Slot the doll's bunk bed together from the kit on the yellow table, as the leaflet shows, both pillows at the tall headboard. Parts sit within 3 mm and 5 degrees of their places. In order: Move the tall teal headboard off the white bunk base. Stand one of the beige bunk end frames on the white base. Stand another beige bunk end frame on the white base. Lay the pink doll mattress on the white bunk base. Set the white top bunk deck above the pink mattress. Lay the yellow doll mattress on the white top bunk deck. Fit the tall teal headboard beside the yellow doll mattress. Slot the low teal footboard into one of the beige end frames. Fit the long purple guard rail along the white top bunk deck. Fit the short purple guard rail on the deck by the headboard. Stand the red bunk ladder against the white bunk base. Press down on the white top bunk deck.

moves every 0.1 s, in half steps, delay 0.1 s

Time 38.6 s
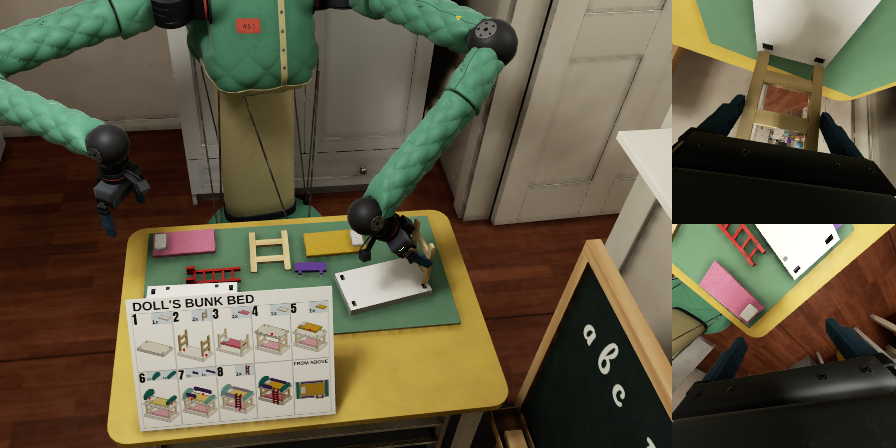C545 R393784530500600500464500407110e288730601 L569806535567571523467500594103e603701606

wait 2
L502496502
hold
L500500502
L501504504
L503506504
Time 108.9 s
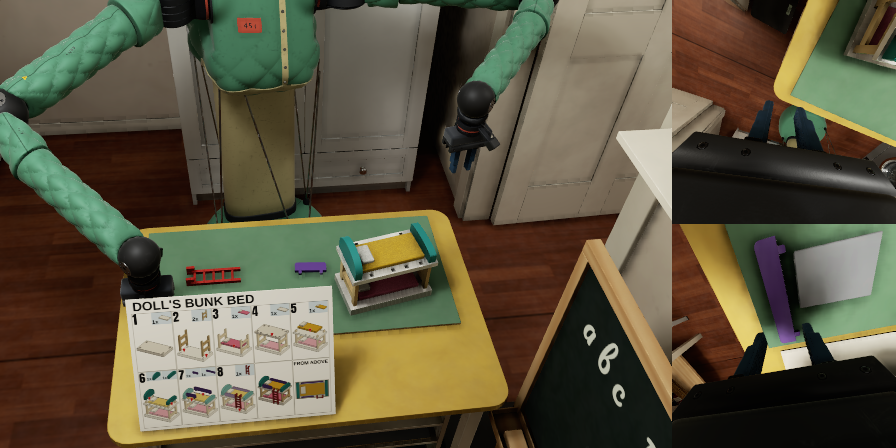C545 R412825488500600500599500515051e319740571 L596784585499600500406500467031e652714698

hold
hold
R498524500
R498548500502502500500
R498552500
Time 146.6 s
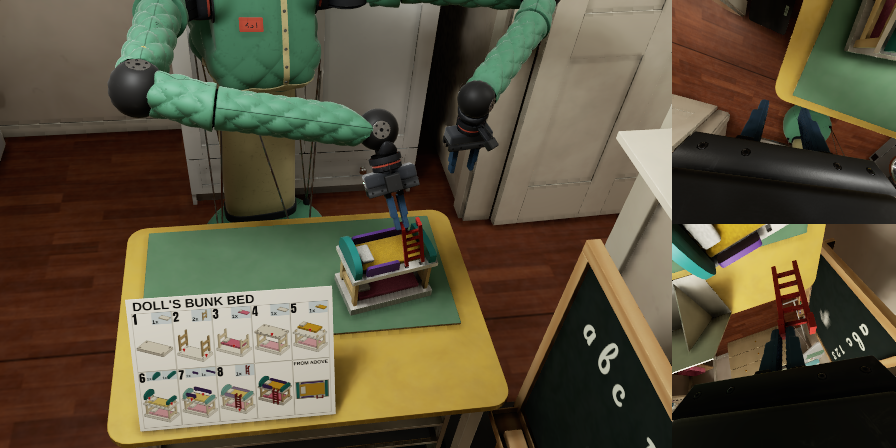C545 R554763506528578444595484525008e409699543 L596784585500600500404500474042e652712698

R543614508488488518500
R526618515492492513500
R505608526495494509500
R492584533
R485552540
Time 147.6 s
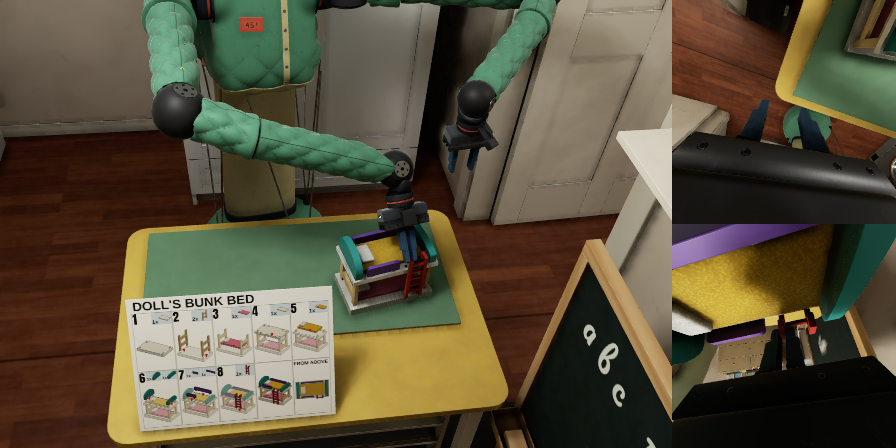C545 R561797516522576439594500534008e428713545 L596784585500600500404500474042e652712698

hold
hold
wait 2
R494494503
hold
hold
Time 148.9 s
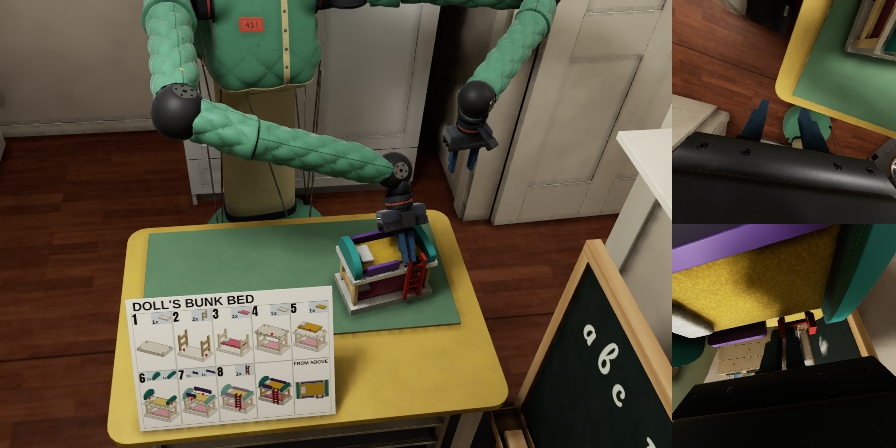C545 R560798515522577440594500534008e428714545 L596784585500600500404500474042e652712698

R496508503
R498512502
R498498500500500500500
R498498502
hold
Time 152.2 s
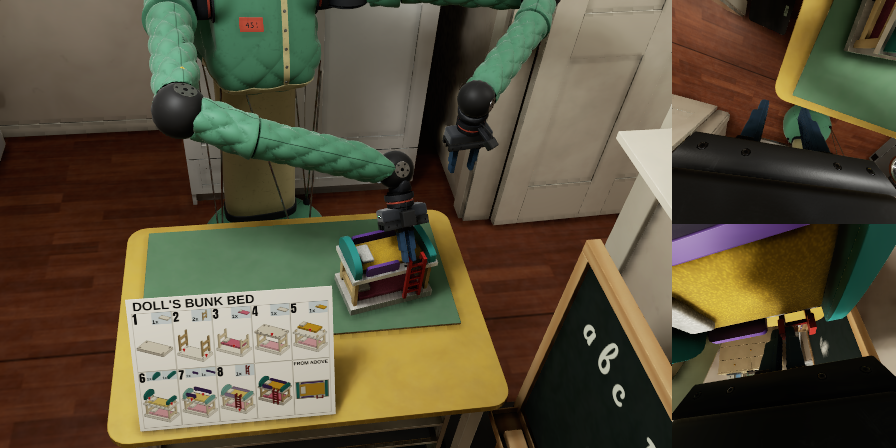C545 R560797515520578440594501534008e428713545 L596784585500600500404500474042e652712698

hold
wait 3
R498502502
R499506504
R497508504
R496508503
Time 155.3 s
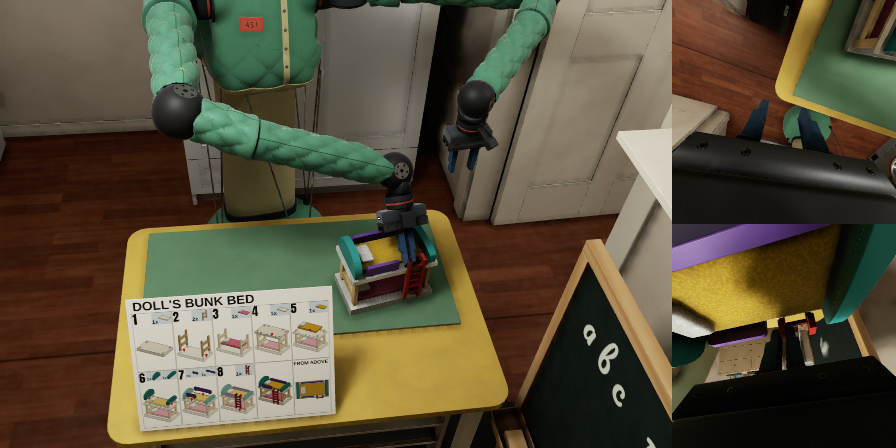C545 R560798515521577440594501534008e428714545 L596784585500600500404500474042e652712698

hold
hold
R496498503
hold
hold
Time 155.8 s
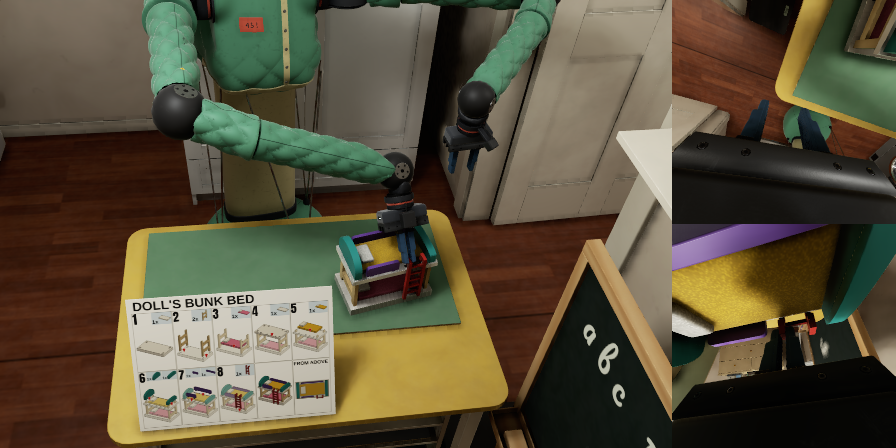C545 R560798515520578441594501534008e428714545 L596784585500600500404500474042e652712698

R496492503
R496486503
hold
hold
hold
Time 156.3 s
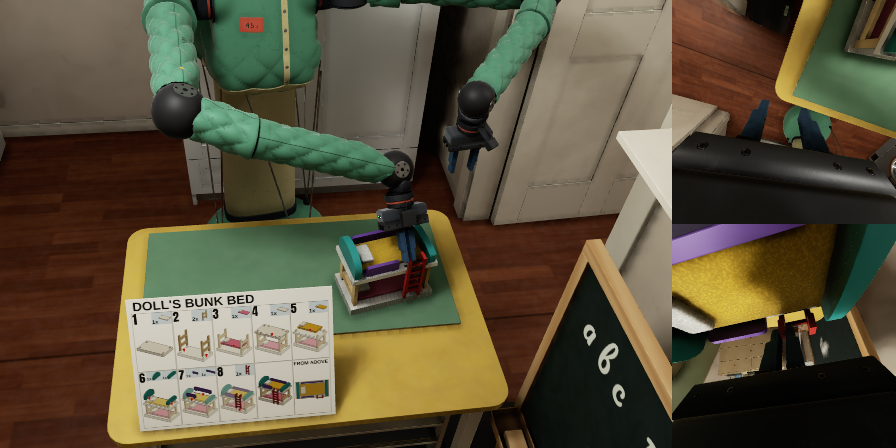C545 R560797515520578441594501534008e428713545 L596784585500600500404500474042e652712698

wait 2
R496498503
R496502503
R496508503
R498508502
R498508502
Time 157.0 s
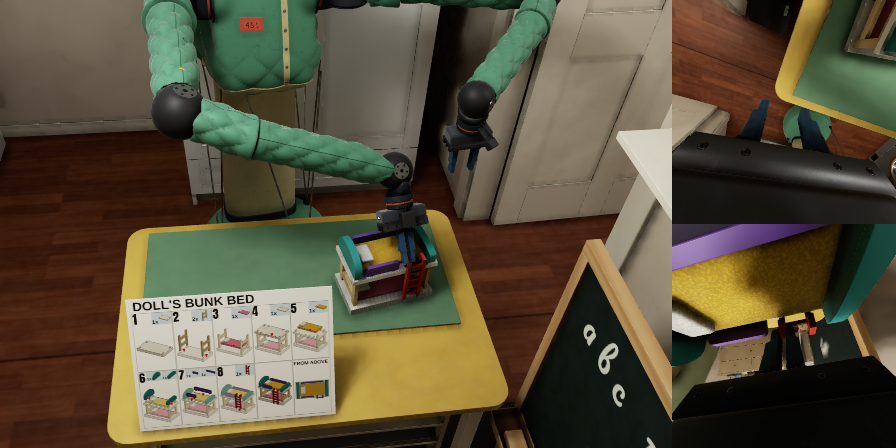C545 R560798515520578441594501534008e428713545 L596784585500600500404500474042e652712698

R498510502
R498498500
R498498502
hold
hold
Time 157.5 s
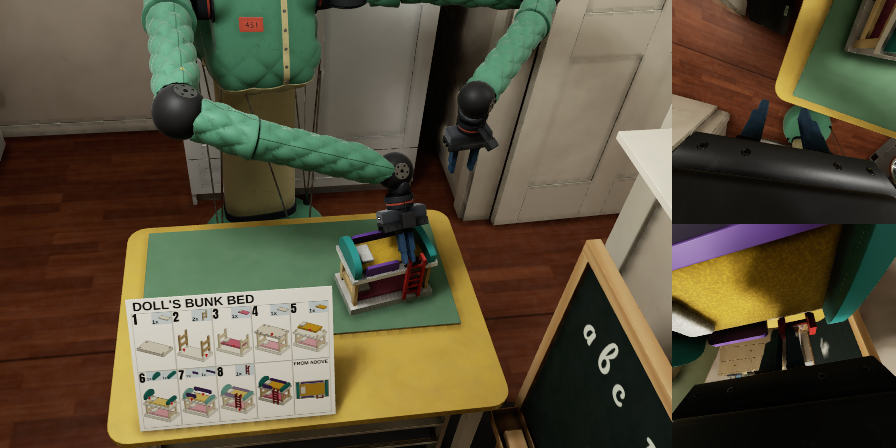C545 R560798515520578441594501534008e428714545 L596784585500600500404500474042e652712698

hold
hold
R496492503
R496486503
hold
hold
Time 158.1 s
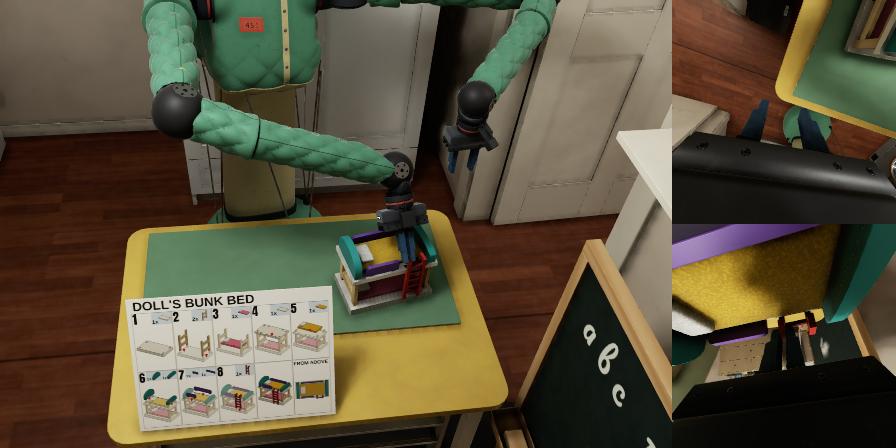C545 R560798515520578441594501534008e428713545 L596784585500600500404500474042e652712698

hold
hold
R498496502
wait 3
R498496502500500498500
R498498502497500496500
hold
R496498503496500497500
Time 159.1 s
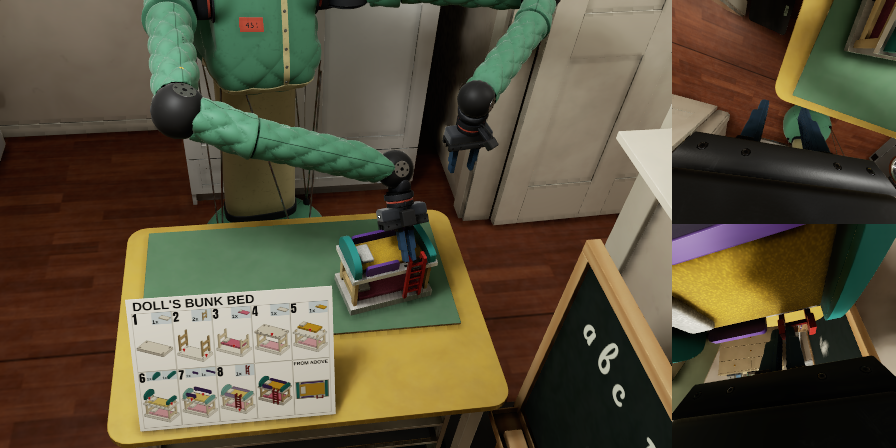C545 R560797516521577440594500534008e428713545 L596784585500600500404500474042e652712698

R498498502
R498504502
R498508502
R496508503
R496506503
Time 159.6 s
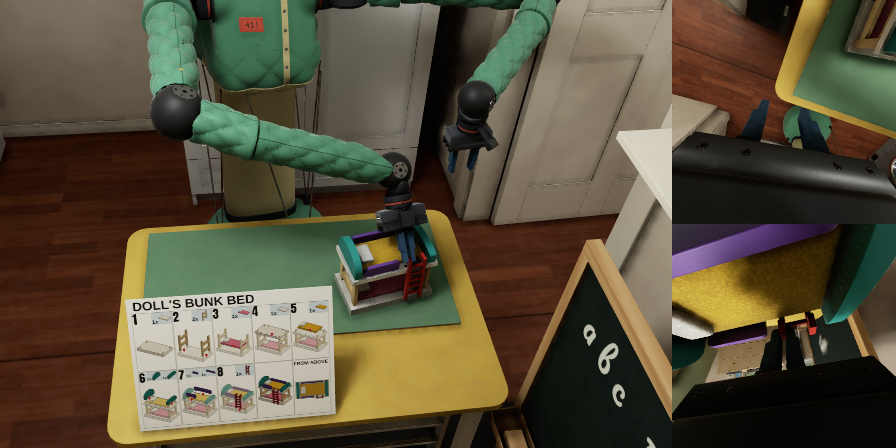C545 R560799516522576439594500534008e428714544 L596784585500600500404500474042e652712698

R498506500
R498506502502500502500
R498506502
R496506503
R496506503502500500500
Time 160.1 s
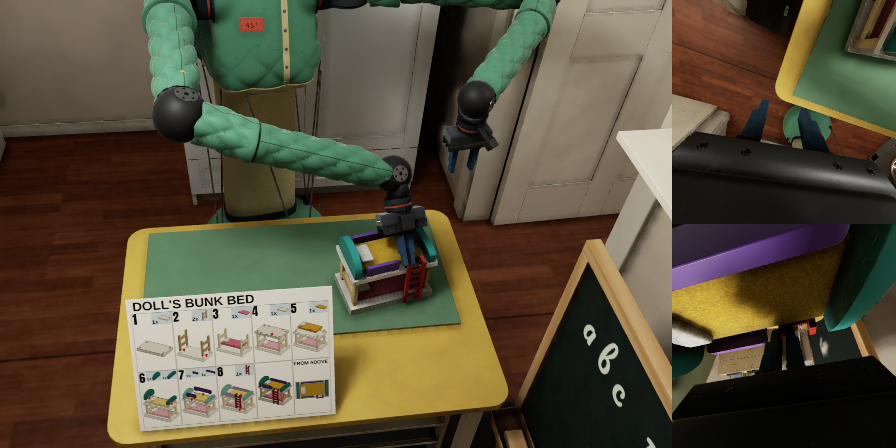C545 R560801516522576439594500534008e428715545 L596784585500600500404500474042e652712698

R496506503
R498506502
R498504502502500500500
hold
hold
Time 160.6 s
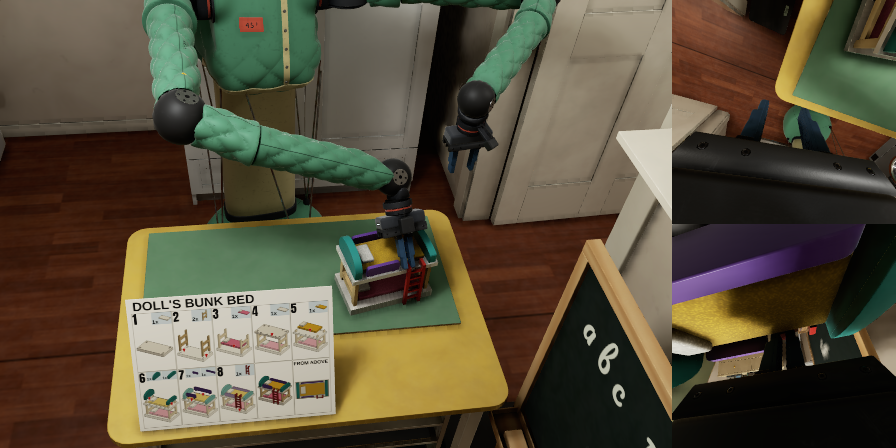C545 R560803516522577440594499534008e429717545 L596784585500600500404500474042e652712698

R496498503500500500510
hold
hold
hold
hold
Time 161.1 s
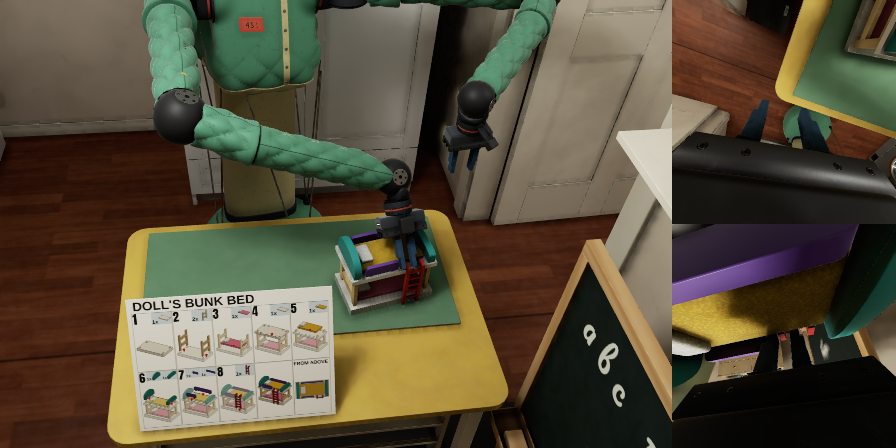C545 R560803516522577440594499534017e429717545 L596784585500600500404500474042e652712698

hold
R493478511
R489454522
R480426531502500502500
R466412535508500503500
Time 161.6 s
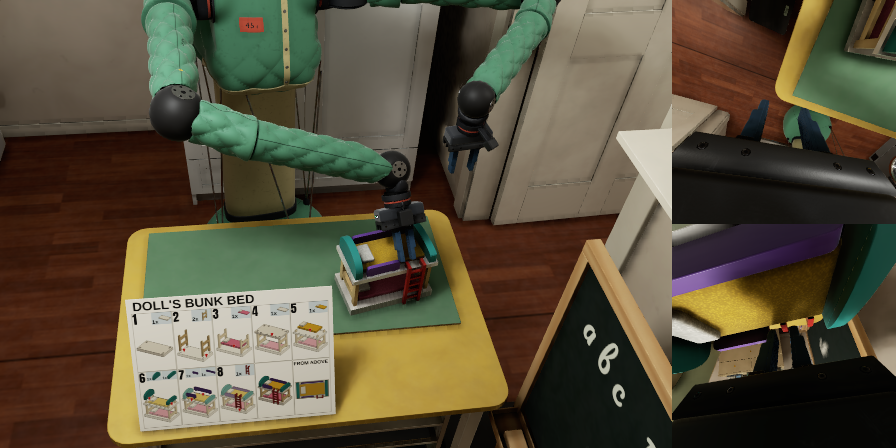C545 R559797518522577441594499534018e427714544 L596784585500600500404500474042e652712698

R441408530519500508500
R418416521530500510540
R403424515536500513540
R395428512540502515540
R390432508540502515535
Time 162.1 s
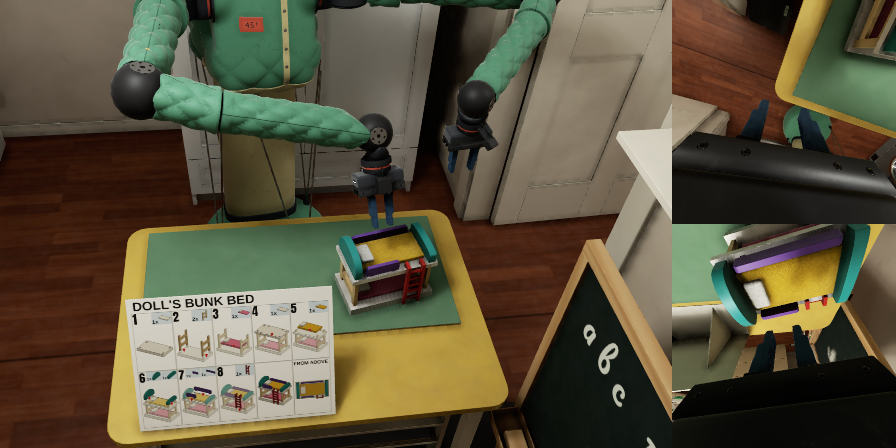C545 R540776525514590460594500534036e410700543 L596784585500600500404500474042e652712698

R390436506540500515500
R388434507538500515500
R392436506534500514500
R400442505528500510500
R412450506521500507500
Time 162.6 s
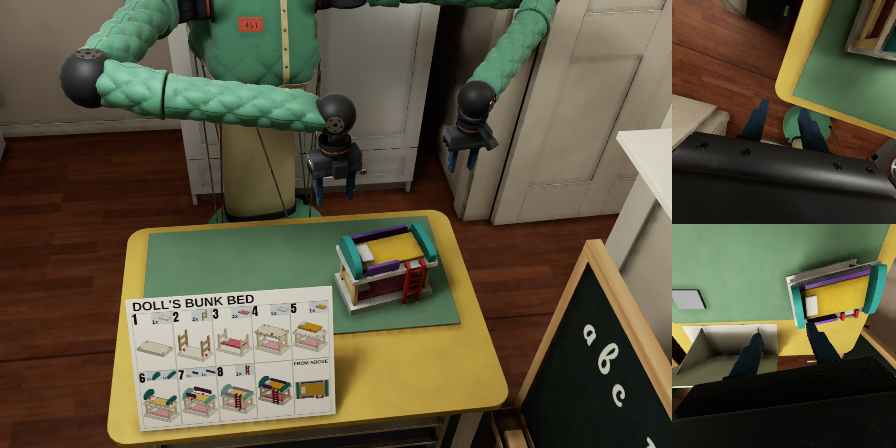C545 R511759526503600492594500533060e386695544 L596784585500600500404500474042e652712698

R434462505513500506500
R456470504508500503500
R478484503
hold
R496498501
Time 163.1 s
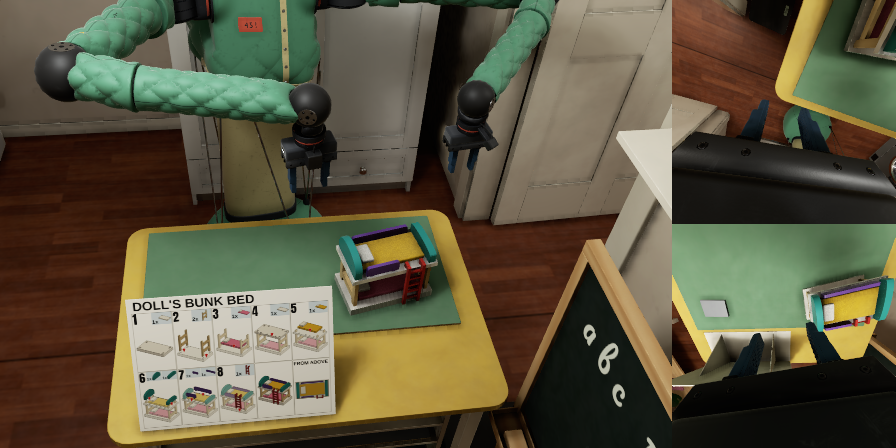C545 R499752527500600500594500533060e374693546 L596784585500600500404500474042e652712698

hold
hold
hold
R496496503
hold
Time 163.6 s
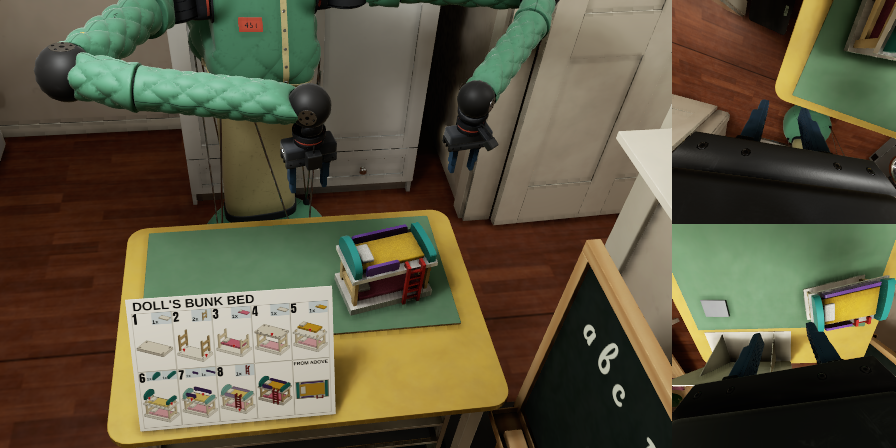C545 R499752527500600500594500533060e374693547 L596784585500600500404500474042e652712698

hold
hold
hold
hold
hold
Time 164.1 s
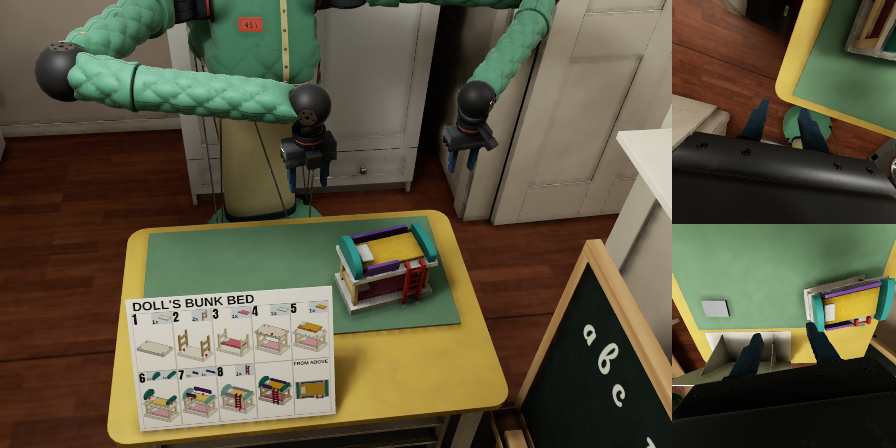C545 R499752527500600500594500533060e374693547 L596784585500600500404500474042e652712698

done
